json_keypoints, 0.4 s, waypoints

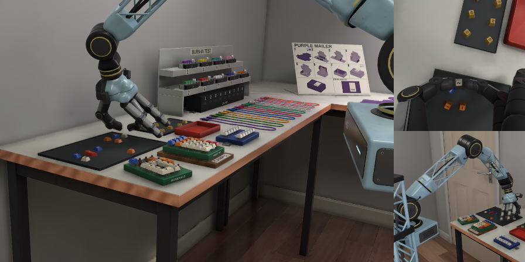R 776 -294 24, -9 -34 -94, -99 10 6, 17, tips 0 -22 158, 30 123 159, 0 19 160, -30 123 158. Camera 286 900 340, 21 -95 -24, -97 -23 4
{"arm": {"points": [786.3, -253.5, 136.0, 794.3, -296.2, 22.6, 757.0, -292.6, 24.8], "thumb": [0.0, -21.6, 157.8], "index": [30.3, 122.8, 158.8], "middle": [0.0, 19.2, 160.4], "ring": [-30.3, 123.2, 158.4]}}

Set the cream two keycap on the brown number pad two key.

{"arm": {"points": [782.3, -252.0, 130.4, 793.6, -296.1, 17.7, 756.2, -293.4, 19.2], "thumb": [0.0, -22.1, 157.9], "index": [30.3, 125.5, 156.2], "middle": [0.0, 18.4, 160.2], "ring": [-30.3, 125.7, 155.8]}}
